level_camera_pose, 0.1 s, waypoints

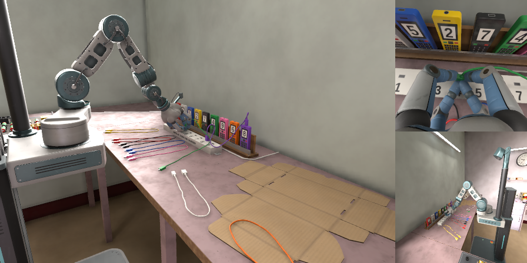R -61 367 1246, 54 74 40, 1 46 -89, 8, tips 0 -21 154, 17 0 155, 0 6 151, -10 0 153. Base. Camera 416, 0 30 95, 100 -1 0
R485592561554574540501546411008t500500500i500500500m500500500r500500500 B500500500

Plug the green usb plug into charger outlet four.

R484595562553576538500545411000t500533478i455500459m500465465r540500462
